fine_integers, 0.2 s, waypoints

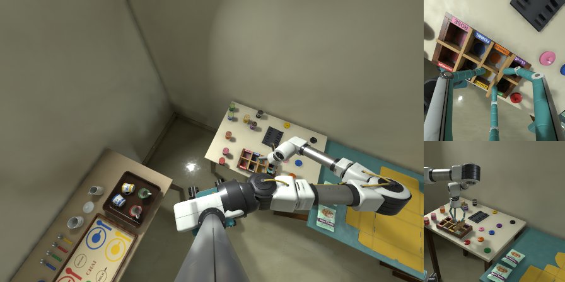R 168 -432 93, 0 0 -100, -59 -81 0, 48, tips 0 -31 199, 26 15 199, -26 15 199. Base. Camera 30 -25 1142, 35 -9 -93, -25 -97 -1
16778,-43175,9313,-29832,9750,22,4784,0,-3127,19916,2554,1524,19918,-2603,1480,19920,0,0,0

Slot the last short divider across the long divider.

16803,-43201,7531,-29612,9689,-86,4949,0,-3140,19913,2697,1552,19936,-2668,1545,19956,-9,-13,3
